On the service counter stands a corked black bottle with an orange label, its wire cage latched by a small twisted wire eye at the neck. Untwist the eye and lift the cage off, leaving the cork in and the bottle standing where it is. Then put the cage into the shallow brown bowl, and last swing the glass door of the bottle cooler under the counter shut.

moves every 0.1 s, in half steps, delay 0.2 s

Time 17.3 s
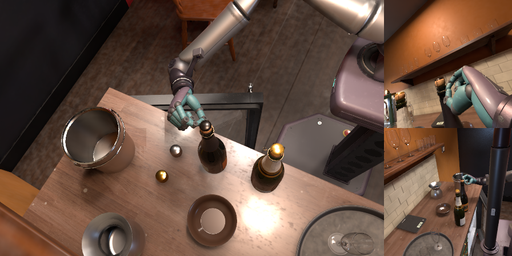C566 R482659319557514419454424455000t516540606i520549607m506544565r490540558l479540553e534636407

R505496502450500587500r499501499
R505498502460500570500i504482485l500501499
R505498502475500545500t505520486r500501499
R506500499485500525500r500502499
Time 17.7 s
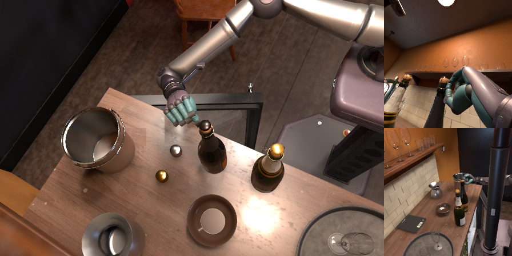C566 R482659319549517414497402479000t516541606i520549608m506545563r490541557l478541551e530647401

hold
hold
R504500500
hold
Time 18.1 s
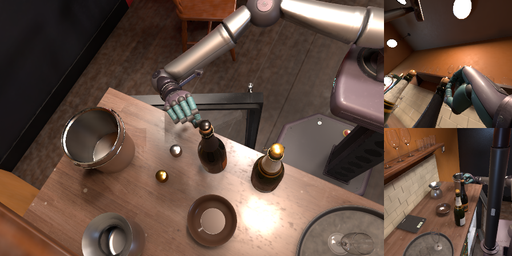C566 R482659319547517413508401485000t516541606i520550608m506545563r490543556l478542551e529649399

hold
hold
R504500500502500499500t504514490i503488489m500500502r500499502l500499501
Rt502502497i500501497m500499504r500499503l501498505
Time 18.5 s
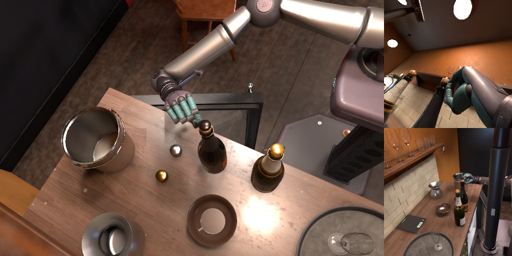C566 R482659319547517413509401486000t516541606i520550608m506545563r490543556l478542551e529649399

Rt502492502i499511500m500499509r500498508l500499506
Rt501491501i498512501m500499506r500499505l501498507
hold
Rt500496500m500500502r500500502
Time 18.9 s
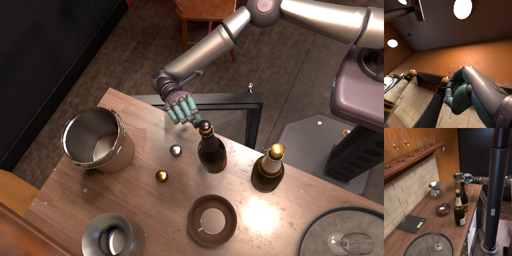C566 R482659319547517413508402485000t517536607i519558607m507543570r490541562l478540557e529649399

Ri500501500m500500502r500500502l500500501
R504498500503500497500m500500502l500500501
R503500503510500480500m500500502r500500502
R502500504523500459500
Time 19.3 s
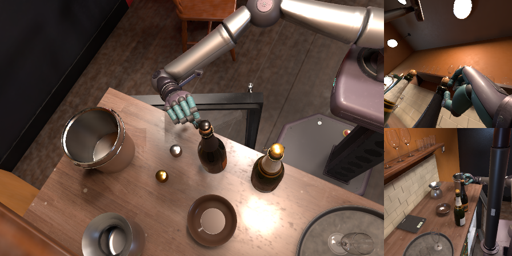C566 R482659319547517413508402485005t517532607i518562608m507543572r490541564l479539559e529649399

R501502506541500428500r500499501
R499502507556500401500r500499501e528430546
R499504507565500384500
R501506506570500375500
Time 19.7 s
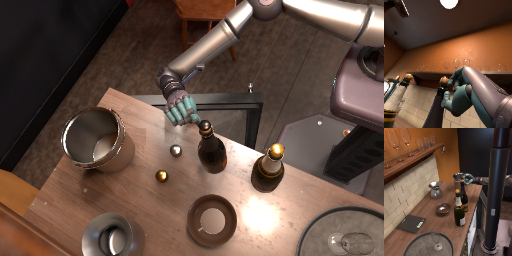C566 R482659319552517416479407468005t517532607i518562608m507543574r490540566l479539560e531644404

R502506508571502372500
R503506507573502371500
R505504506573502371500
R505502506573502371500
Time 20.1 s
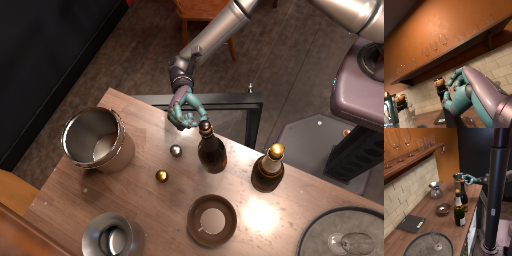C566 R482660320561508421431456442005t517532607i518562608m507543574r490540566l479539560e538627408

R506500504573502371500
R508498503573502371500
R509498500573500371500t501501499
R511496499573500371500e508442408
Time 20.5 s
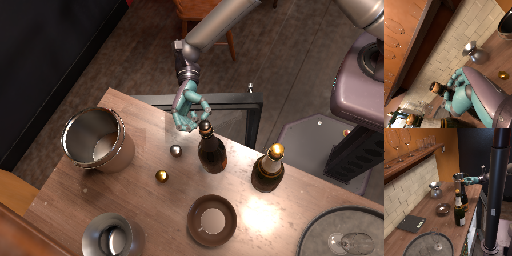C566 R483660321562494421426531440006t517531607i518562608m507543574r490540566l479539560e543609401

R510496498573500371500t501501499e496464407
R510494498572500374500
R512494497564500391500
R511496495551498410500
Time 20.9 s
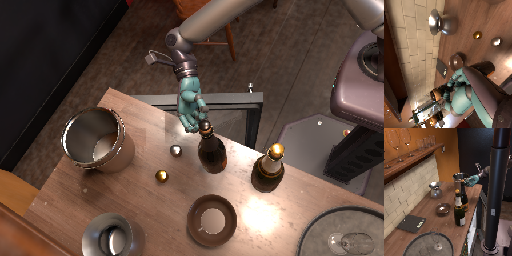C566 R483659320553484417469587463005t518532606i518562608m507543574r490540566l479539560e544602388

R509498496535498442500
hold
R504498500
R504498500502500495500
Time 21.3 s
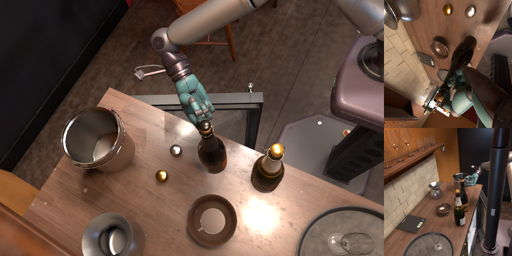C566 R484659320547483413506599484005t518532606i518562608m507543574r490540566l479539560e541603381

hold
R504498500
hold
hold
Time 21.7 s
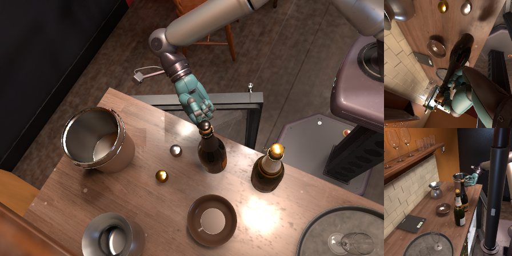C566 R484659320547483413508599485005t518532606i518562608m507543574r490540566l479539560e541604381

R506498504500508500500
R510498507500514500500
R511496510500522500500
R512498512500524500500
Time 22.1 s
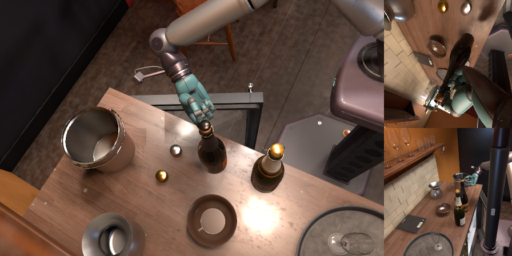C566 R484659320545483412508599485005t518532606i518562608m507543574r490540566l479539560e541603381

hold
hold
hold
R503498503500502500500
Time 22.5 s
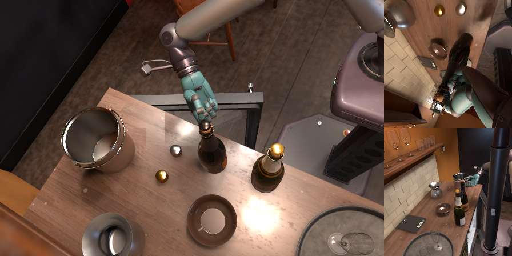C566 R485659321535483408507598484005t518532606i518562608m507543574r490540566l479539560e546598383

hold
hold
Rt500504500i501495500
hold
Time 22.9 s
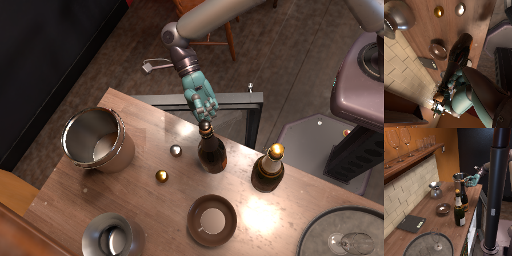C566 R485659321534483408507598484005t518532606i518562608m507543574r490540566l479539560e546598383

hold
Rt500502500i500495500
Ri500495500
Rt500501500i500495500
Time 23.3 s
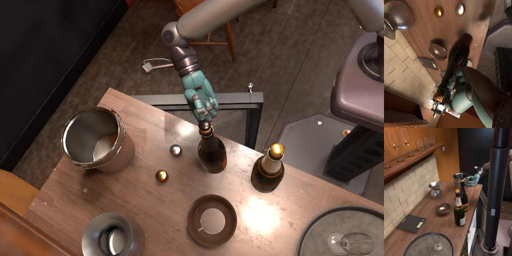C566 R485659321534483408507598484000t518536606i519557608m507543574r490540566l479539560e546598383

Rt500499500i500499499
Rt500505496i501494495m500500498r500500498l500501498
R503498501499500503500t502512492i503489491m500500497r500500497l501500497
R502500499494500516500t503519489i504483489m500500497r500500497l501500497
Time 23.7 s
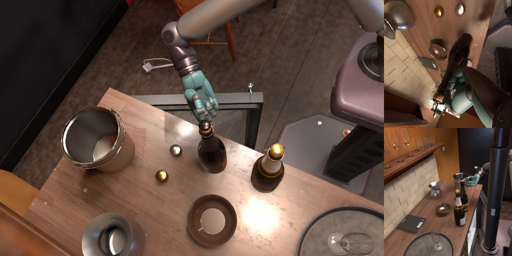C566 R485659321534483408507598484000t518537606i519552607m507543573r490540566l479539559e546598383

R502498499487500530500t503517491m500500497r500500497l501501497
R502500499480500551500i504484489m500500497r500500497l501501497
R502500499473500570500t503517489i504483487m500500497r500500497
R502500499468500583500i504483486m500500497r500500497l500500498
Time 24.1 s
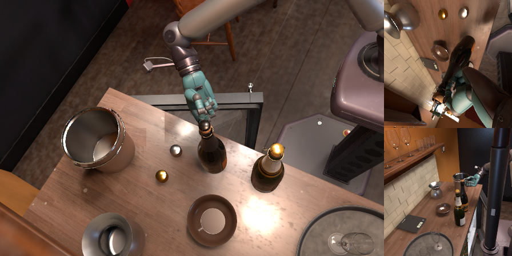C566 R485659321536482409495598479000t517539605i519551607m507543569r490540562l479540555e547597385

R502500499467500590500m500500497r500500497l500500498
R499500498465500591500
R499498498466502593500m500500497r500501498l500501498
R499498498464502594500
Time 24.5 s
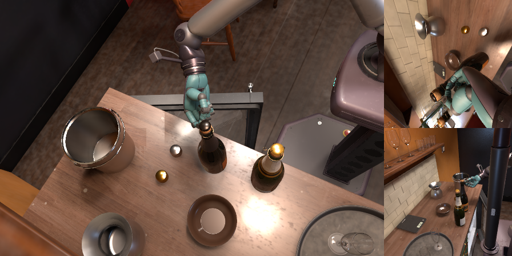C566 R485660321544485411454581464000t517539605i519551607m507543566r491540558l479540553e549596392

R500498500464502594500
R500498500464500594500m500501499r499501499l500501499e484548556
R500496500466500593500
R502496499466500593500
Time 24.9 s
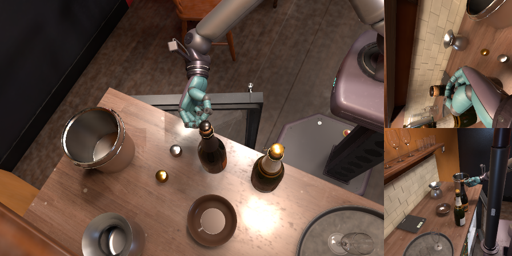C566 R484660321549491413425548454000t517539605i519551607m507543564r491541557l479541552e549600399

R502496499464502594500m500501499r500502499
R502496499464500594500
R500496500463500592500
R502496499463500592500
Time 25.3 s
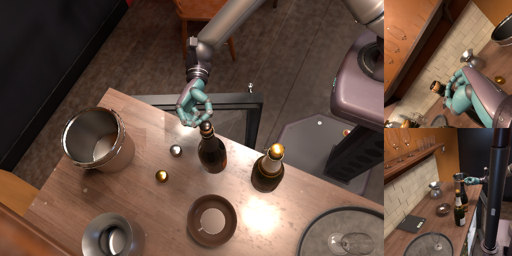C566 R484660321551502414414492449000t517539605i519551607m507545563r490543556l478542551e545612409

R502496499463502592500
R503496501464502594500
R503496501464502594500
R504496500464500594500e468576488
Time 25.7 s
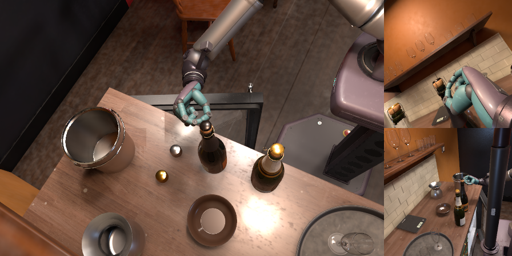C566 R483660321548510413430444456000t517539605i519551607m507545562r490543556l478542551e541625413

R504496500463500592500
R504496500463500592500
R506496499464500589500
R505498502471500580500
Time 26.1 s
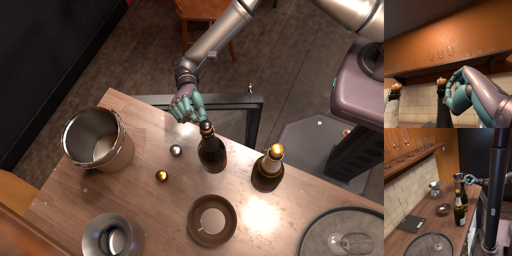C566 R483659320541516410466411469000t517539605i519551607m507545562r490543556l478542551e536636411

R506498499477500564500
R506500499484498543500
hold
hold
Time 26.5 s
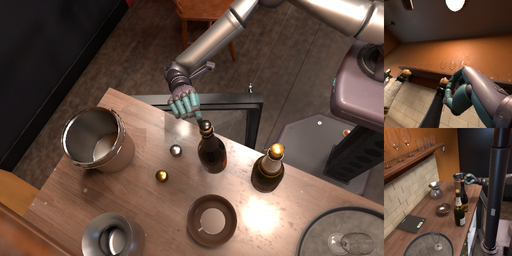C566 R483659321534517408502402483000t517539605i519551607m507545562r490543556l478542551e533642408

hold
Rt503517490i504482485
R504502500502500499500
Rt502513493i503486489
